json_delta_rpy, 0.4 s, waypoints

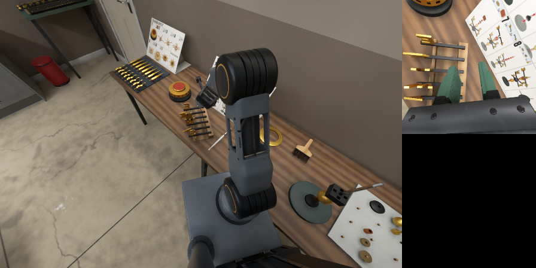R 581 0 201, 67 -14 -73, 18 -92 34, 32. Base. Camera 8 151 786, 52 -12 -84, -22 -98 0

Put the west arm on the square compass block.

{"arm": {"position": {"x": -17.4, "y": 18.2, "z": -46.9}, "rotation": {"roll": -0.8, "pitch": 20.5, "yaw": 37.0}}, "base": {"forward": 0.3, "left": 0.0, "turn_left": 0.0}}
